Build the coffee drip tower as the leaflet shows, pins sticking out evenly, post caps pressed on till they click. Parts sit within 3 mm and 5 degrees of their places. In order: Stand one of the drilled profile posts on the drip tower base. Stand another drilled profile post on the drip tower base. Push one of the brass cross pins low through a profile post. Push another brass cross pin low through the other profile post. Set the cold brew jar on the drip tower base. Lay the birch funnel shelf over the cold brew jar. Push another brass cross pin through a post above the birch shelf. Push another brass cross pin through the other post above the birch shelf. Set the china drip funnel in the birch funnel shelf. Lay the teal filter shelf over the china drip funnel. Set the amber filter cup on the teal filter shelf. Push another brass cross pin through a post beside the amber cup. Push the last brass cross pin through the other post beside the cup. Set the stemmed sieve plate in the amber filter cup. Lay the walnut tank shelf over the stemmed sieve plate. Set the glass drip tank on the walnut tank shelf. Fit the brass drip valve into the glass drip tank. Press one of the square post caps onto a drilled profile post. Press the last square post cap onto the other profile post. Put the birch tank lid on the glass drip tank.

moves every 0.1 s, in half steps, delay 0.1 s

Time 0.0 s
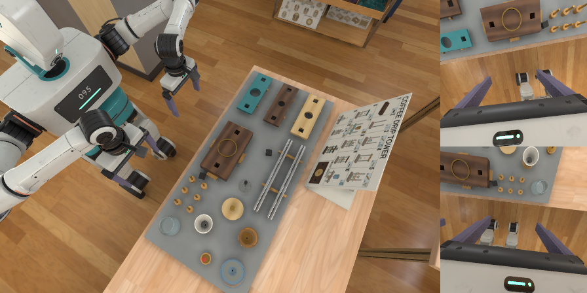C566 R429674311500600500447500415128e367619271 L460683379500600500447500415128e463628453

hold
R500494500 L500494500
R500482500e500482500 L500482500e500482500
R500464500e500464500 L500466500e500464500
R500454500e500456500 L500454500e500456500
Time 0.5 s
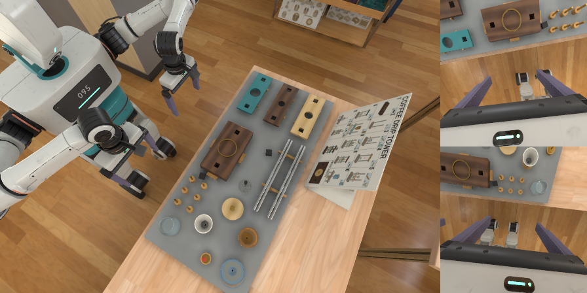C566 R429669311500600500447500415128e367615271 L460678379500600500447500415128e463624453

R500450500e500456502 L500450500e500456498
R500454500e500458502 L500454500e500458500
R500460500e500460500 L500460500e500460500
R500464500e500462500 L500464500e500462500
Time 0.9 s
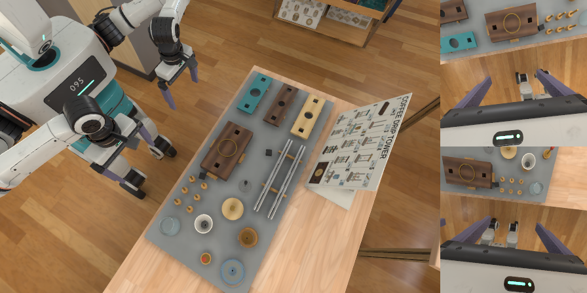C566 R429659311500600500447500415128e367605271 L460668379500600500447500415128e463615453

R500474500e500466498 L500474500e500466502
Re500482498 Le503480504
hold
hold
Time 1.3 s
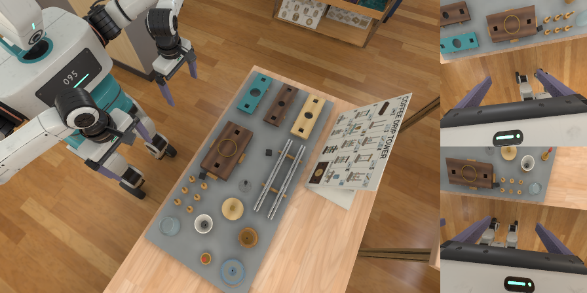C566 R429656311500600500447500415128e367601271 L460665379500600500447500415128e463610453

hold
hold
B500500501
B500500507
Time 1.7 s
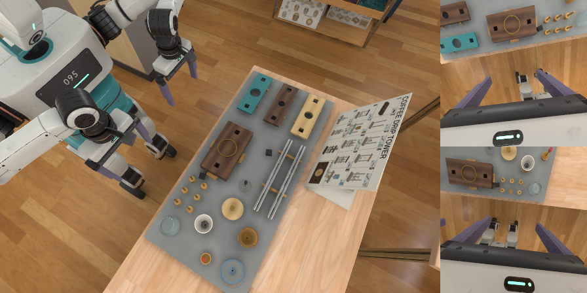C566 R429656311500600500447500415128e367601271 L460665379500600500448500415128e463610454

B500500519
L500500502 B500500532
B500500544
R500500502 B500500554
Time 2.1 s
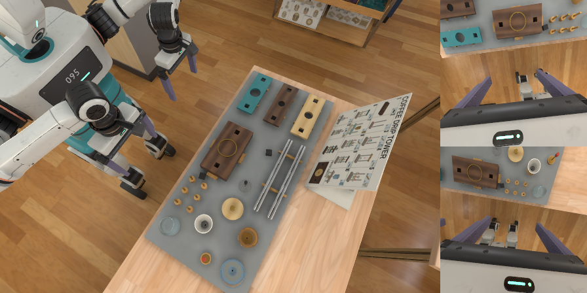C566 R436656318500600500455500411128e377601273 L460665389500600500455500410128e456610464

R500500502 L500500502 B500500562
B500500568
R500500502 B500500572
B500500575
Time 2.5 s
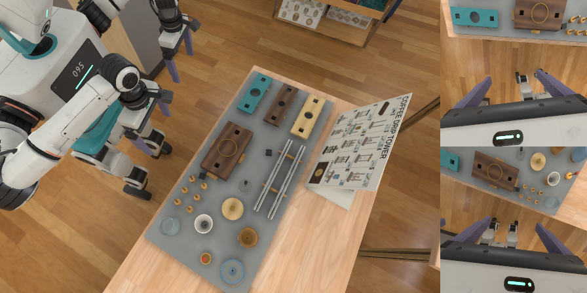C566 R448656338500600500474500403128e400601281 L458665412500600500475500403128e438610484

B500500575
B500500572
B500500567
B500500561
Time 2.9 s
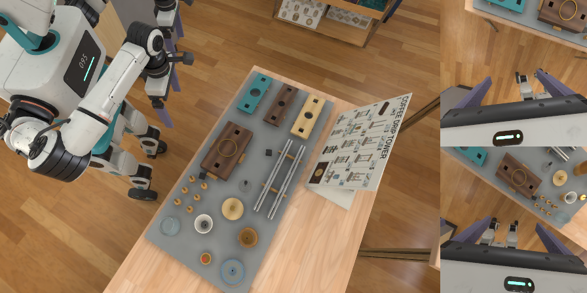C566 R457656361500600500496500400128e423601295 L449665435500600499497499400128e415610501

B500500552
B500500542
B500500530
L500498498 B500500518
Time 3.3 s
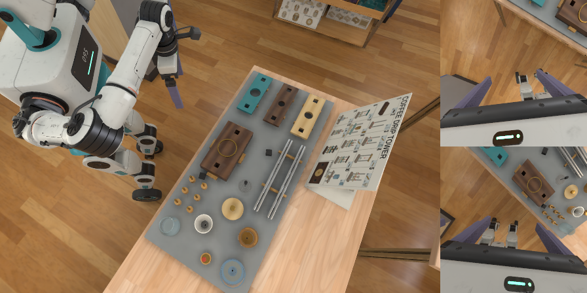C566 R459656375500600500510500400128e434601305 L442665448500600499510499401128e399610509

R502500498 B501500506
L502500498 B509500500
R502500498 B521500499
R504502499 B534500500
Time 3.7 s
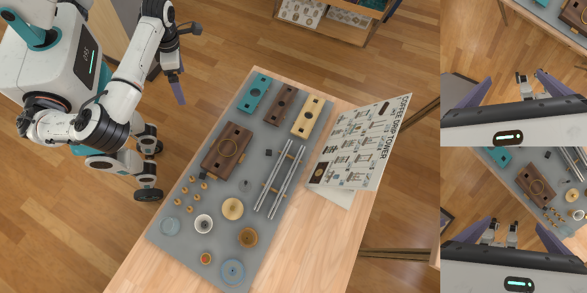C566 R463655376500600500511500401128e439601307 L445664449501600500511500401128e402610509

B545500501
B553500501
B559500500
B561500500
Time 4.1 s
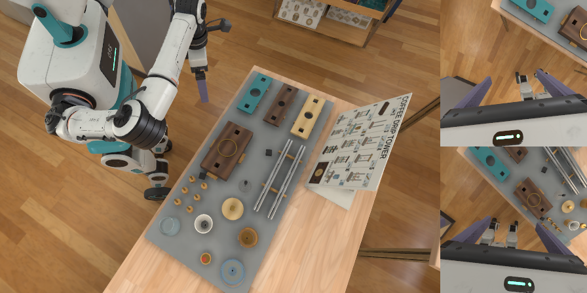C566 R486656379500600500511500401128e462601309 L468665452500600500511500401128e424610512

B561500500
B558500500
B552500500
B543500500
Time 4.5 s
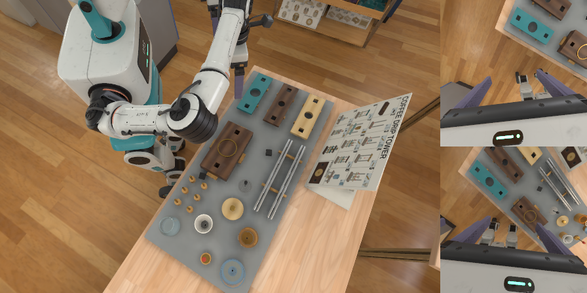C566 R512656382500600500511500401128e487601312 L494665455500600500511500401128e450610515

B532500500
B520500500
B508500500
B501500495
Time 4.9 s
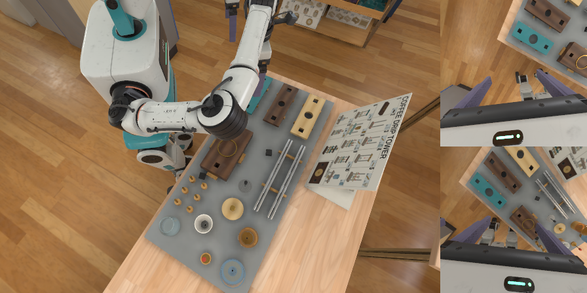C566 R522656383500600500511500401128e497601313 L504665456500600500511500401128e460610516

B499500486
B500500476
B500500467
R502500498 L502500498 B500500459
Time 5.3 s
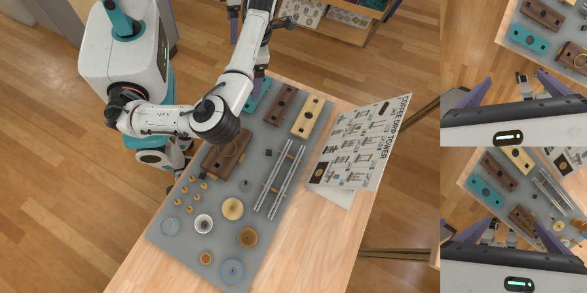C566 R520656375500600500504500400128e491601307 L507665449500600500504500400128e468610512

B500500450
B501500443
B501500436
B500500431
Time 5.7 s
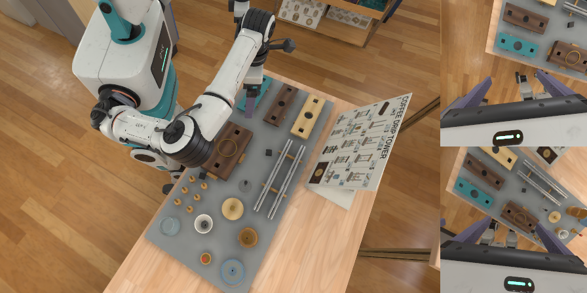C566 R516656357500600500487500401128e475601295 L515665432500600500487500401128e487610501

R498500498 L500500498 B499500427
B500500424
B500500422
B500500421
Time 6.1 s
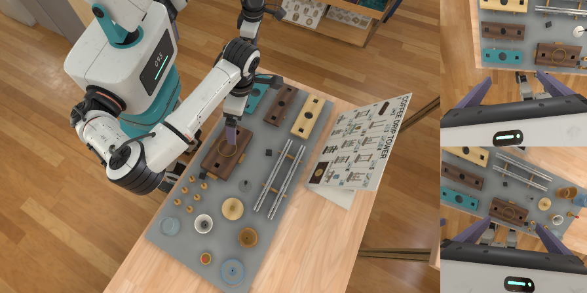C566 R504656334500600500464500407128e450601282 L521665407500600500465500406128e510610480

R500500500 B500500421
B500500422
B499500426
B499500430
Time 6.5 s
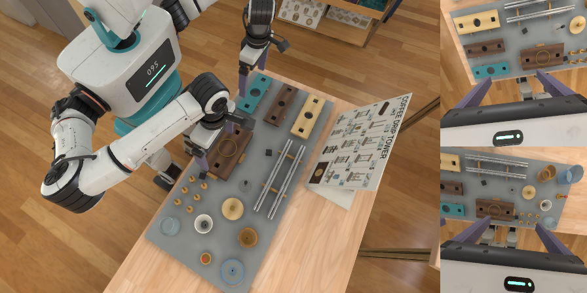C566 R487656313500600500443500418128e422601277 L521665380500600500443500418128e528610454

B500500435
B500500441
B500500448
B500500456
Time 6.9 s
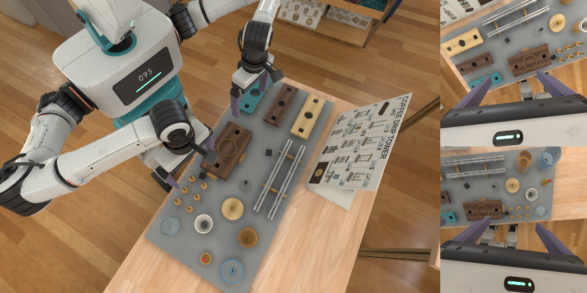C566 R471656301500600500429500430128e401601277 L517665360500600500429500429128e537610432

R500500502 L500500502 B500500465
R502500502 B500500474
L502500502 B500500484
R502500502 B500500493
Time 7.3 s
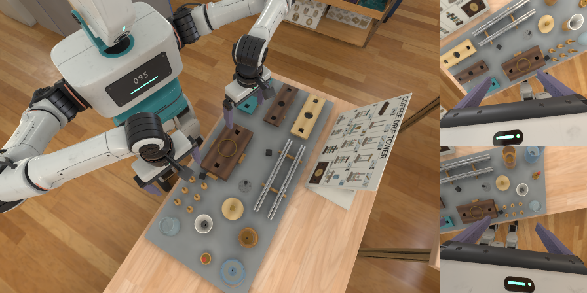C566 R463656297500600500423500436128e391601278 L513665352500600500423500436128e539610421

L500500502
hold
hold
hold
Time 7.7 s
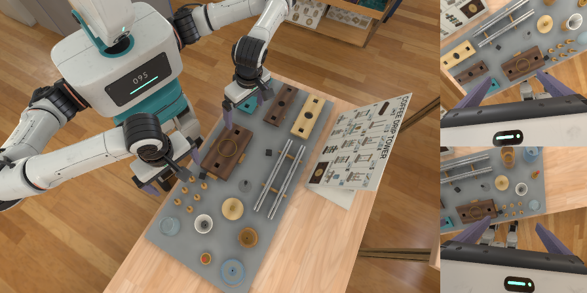C566 R463656297500600500423500436128e391601278 L513665352500600500423500436128e540610421

R500500502
R503502508504500497500
R507506521509500495500
R514508538517502493500
R518510556527504490500
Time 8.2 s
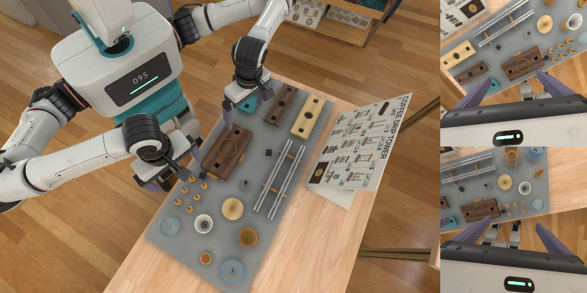C566 R465657301503600507423507437128e391603277 L513665352500600500423500436128e540610421

R523508571534506487500
R525500585542508486500
R526490597550510485500
R527476603558512485500
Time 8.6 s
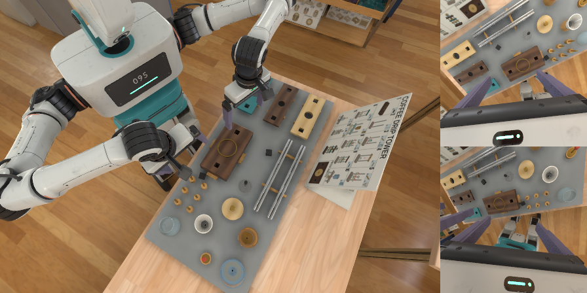C566 R470657320515592536422534448128e389611274 L513665352500600500423500436128e540610421

R525460603565516486500
R527444599573522487500
R527426587579526490500e475568483
R528412567585528498500e472572486
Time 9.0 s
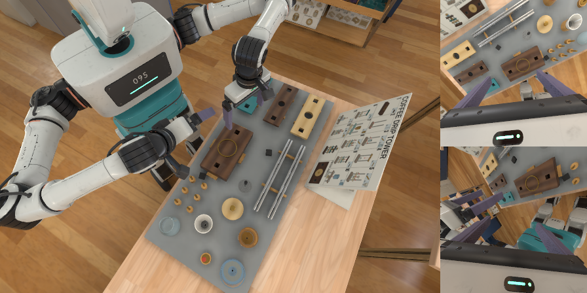C566 R476645341532560574421559486128e385624270 L513665352500600500423500436128e540610421

R528400540589532503500e470576490
R532396509595536510500
R531396477598536520500
R530402445603534527500
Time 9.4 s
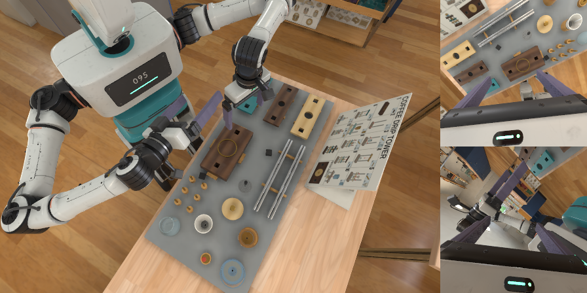C566 R483623344552505585421541545128e378641268 L513665352500600500423500436128e540610421

R530414415606532535500
R526436391609528541500
R521460371612522544500
R518490360614516546500
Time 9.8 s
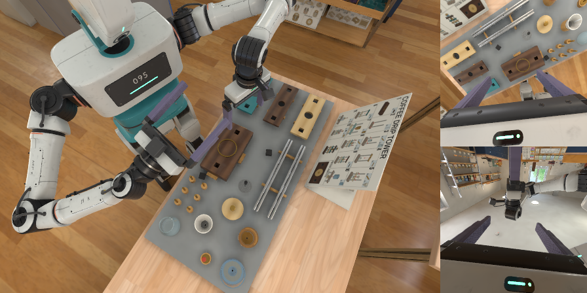C566 R488608321574463557433468567128e368656271 L513665352500600500423500436128e540610421

R513522355614514546500
R506552360612512546500
R497580371610510544500
R489602386607508543500
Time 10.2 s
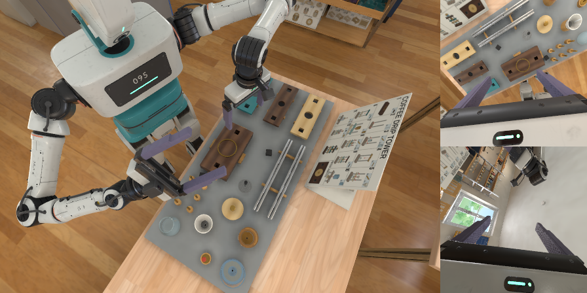C566 R489619291591462515460410516128e356669278 L513665352500600500423500436128e540610421

R482618408603508539500
R475628429597508538500
R469634452590506537500
R464630473584506536500e454518533
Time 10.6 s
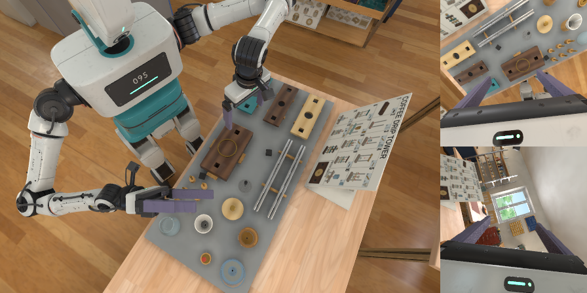C566 R483646275599489490486416447128e345675286 L513665352500600500423499436128e540610421

R458624490580506535500e461518534
R456616504574506534500e462510530
R456604519565506531500e465504525
R455590525557504528500e469502523
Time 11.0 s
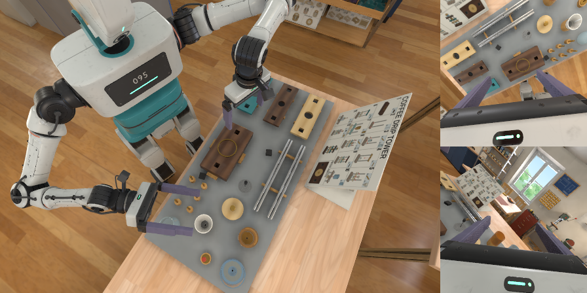C566 R474672276597520489498457410128e336678293 L513665352500600500423500436128e540610421

R458576528548504525500e472500518
R462564530542502522500e476496514
R466552529535502519500e480496513
R472538526528502514500e486498512
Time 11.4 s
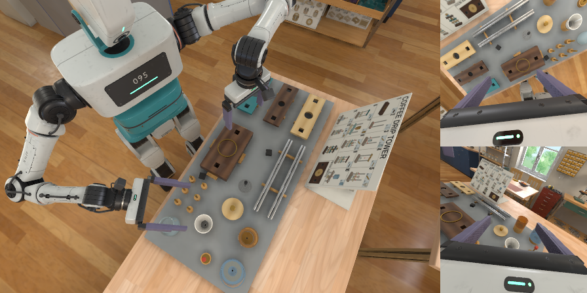C566 R465686282592538496501489401128e331677297 L513665352500600500423500436128e540610421

R481528521520502511500e489498508
R488518512511500508500e494498503
R495508505
R498502500502500502500
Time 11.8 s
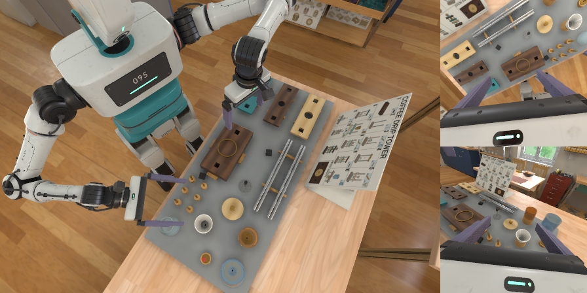C566 R462691285590544500500500400128e329677298 L513665352500600500423500436128e540610421

hold
hold
R504524499498500500460 L511514494499486496460
R506552501498500500460 L525532488501472492460
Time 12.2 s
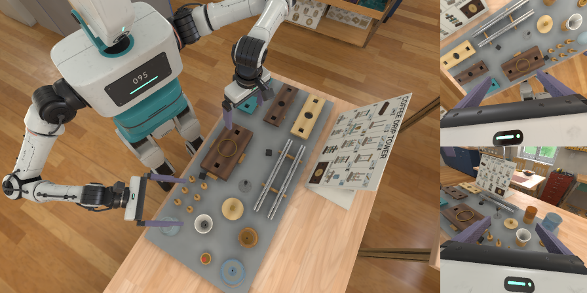C566 R462693285590544500500500400128e329678299 L514666351501600499426500433128e540610421

R504574501500500498460 L534546485502460490460
R502584500 L540550482502452488500
R498576498500500500460 L541554480500450486460
R496558499500500500460 L541554480500450484460
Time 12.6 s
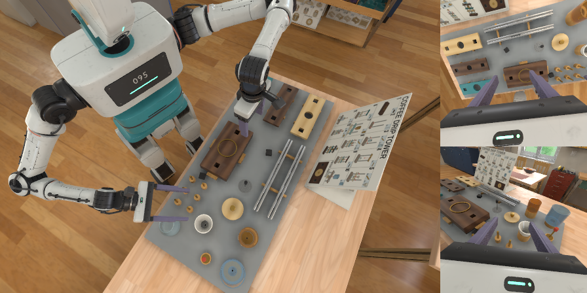C566 R463709285590543500501500400067e329682303 L523677347510599503454507412088e540613417

R494540501500500500460 L540556482500450484460
R496524501500500500479 L540556480500448486462e497506464
R498514500 L538556482502448486500
R500508500 L538554480500448486500
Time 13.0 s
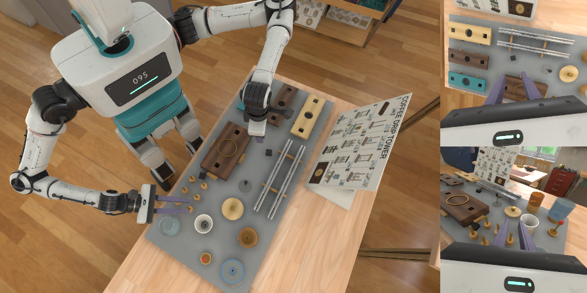C566 R462716285590543500501500400026e329683304 L531689343518598510493512401044e540615408

R500504500 L538556482500450486500
L538558482500450484500
L536558481500448484500
L534558481500448486500
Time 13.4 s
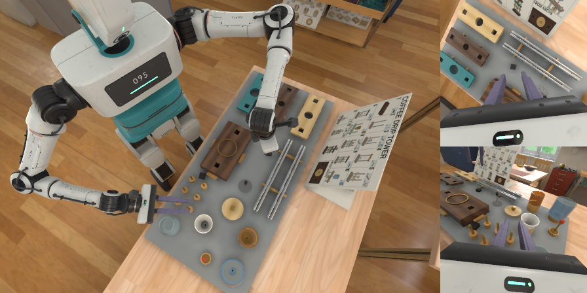C566 R462716286590543500501500400026e329683304 L540702339523595519533511406044e538620398

L534558481500450486500
L534558481500450486500
L532558481500450486500
L530558481500452486500
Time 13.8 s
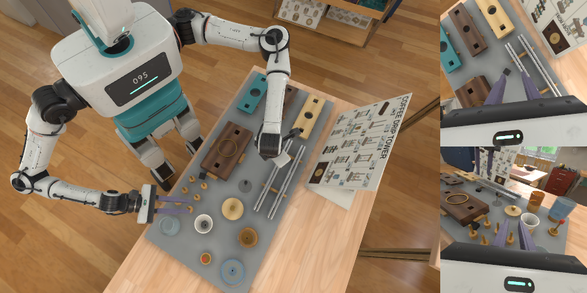C566 R462716285590543500501500400026e329683304 L547715335523593529568506427044e534629386

L524550482500458488500
L518540485501468490500
L511528490499478494500
L507518495499488496500
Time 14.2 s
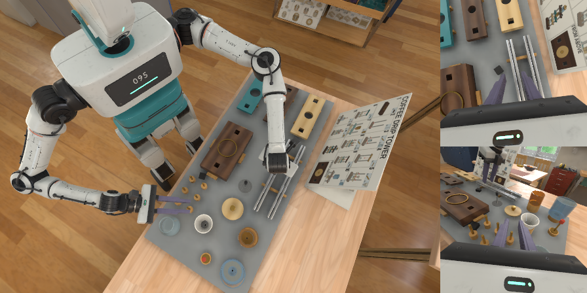C566 R462716285590543500501500400026e329683304 L551724332521591536585502447044e529637378

L505510495499494496500
L504506497500496498500
hold
hold
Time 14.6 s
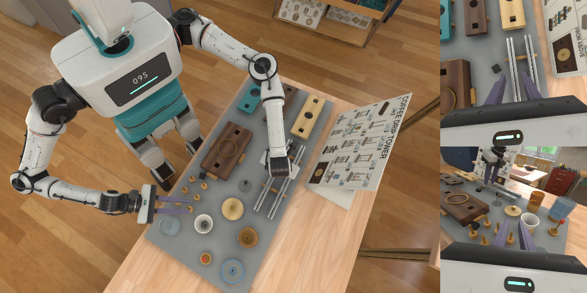C566 R462716285590543500501500400026e329683304 L552726331521591537587500451044e528639376

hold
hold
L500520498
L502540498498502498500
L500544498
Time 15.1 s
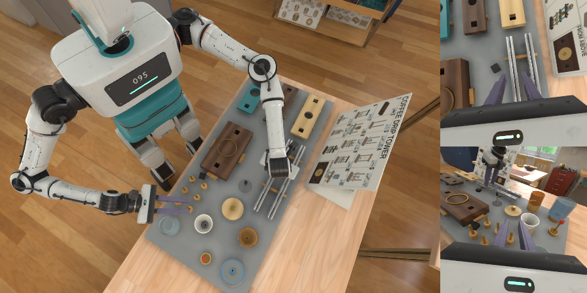C566 R462716285590543500501500400026e329683304 L552730331521591536587500450044e527641376

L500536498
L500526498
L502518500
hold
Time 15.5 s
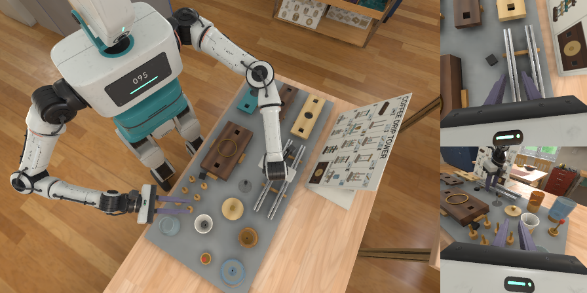C566 R462716285590543500501500400026e329683304 L552736331522591536586499450044e526645374

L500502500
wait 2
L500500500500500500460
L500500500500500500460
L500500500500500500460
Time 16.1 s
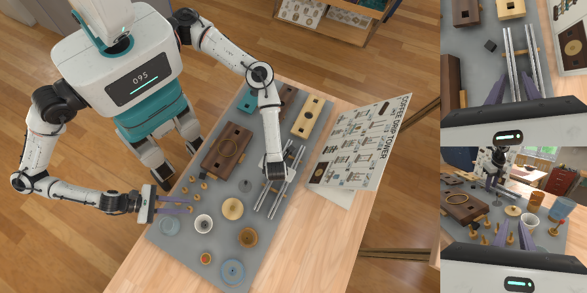C566 R462716285590543500501500400026e329683304 L552737331522591536586499450044e526645374

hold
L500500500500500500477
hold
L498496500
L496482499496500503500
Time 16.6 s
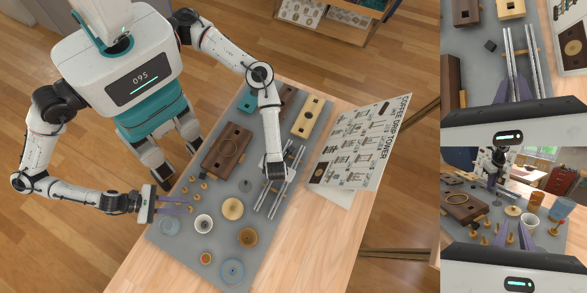C566 R462716285590543500501500400026e329683304 L552737331522591536586499450020e526645374

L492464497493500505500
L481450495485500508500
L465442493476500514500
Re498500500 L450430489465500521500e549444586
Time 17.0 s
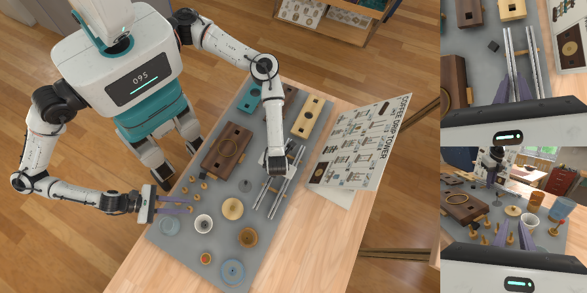C566 R462716285590543500501500400026e329683304 L549729330518594528586499449020e533637384

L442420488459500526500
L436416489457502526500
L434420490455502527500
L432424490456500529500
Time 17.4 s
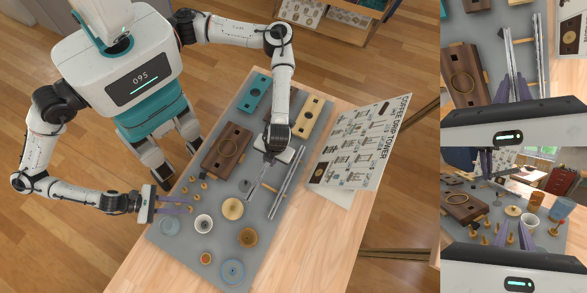C566 R462716286590543501501500400026e329683304 L536711328500600497586498448020e542628406

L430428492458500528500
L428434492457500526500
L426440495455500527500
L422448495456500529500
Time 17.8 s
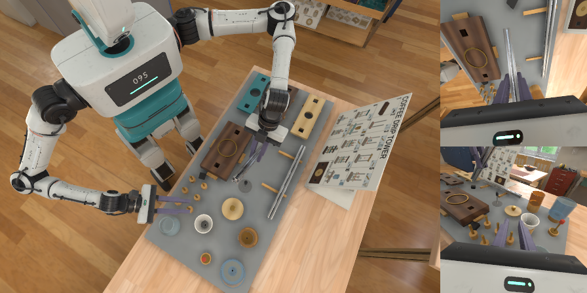C566 R462716285590543501501500400026e329683304 L520696326481592465586498449020e543630427

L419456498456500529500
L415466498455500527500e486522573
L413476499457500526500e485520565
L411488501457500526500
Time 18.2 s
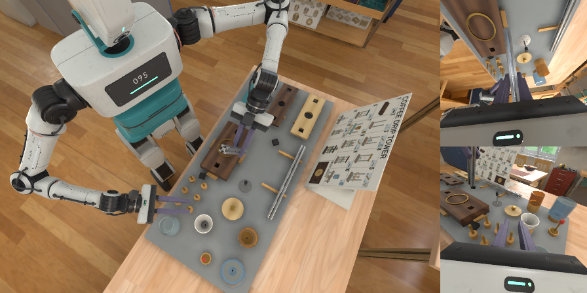C566 R462716285590543500501500400026e329683304 L502687326465569437586498450020e541635443

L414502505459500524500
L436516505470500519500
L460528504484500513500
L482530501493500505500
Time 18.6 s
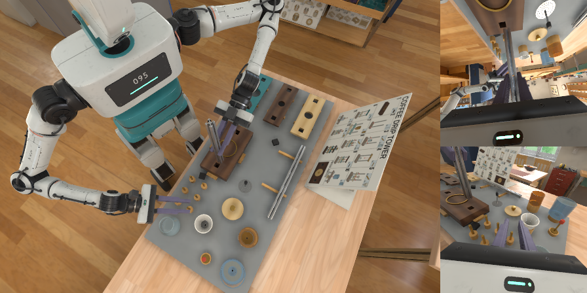C566 R462716286590543500501500400026e329683304 L486689327456545422587499450020e539642449

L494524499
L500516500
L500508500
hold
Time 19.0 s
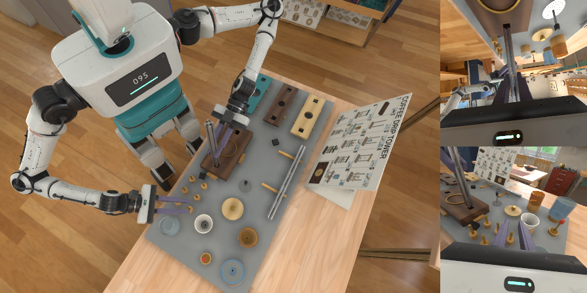C566 R462716285590543500501500400026e329683304 L485693327455543421587500450020e539643448

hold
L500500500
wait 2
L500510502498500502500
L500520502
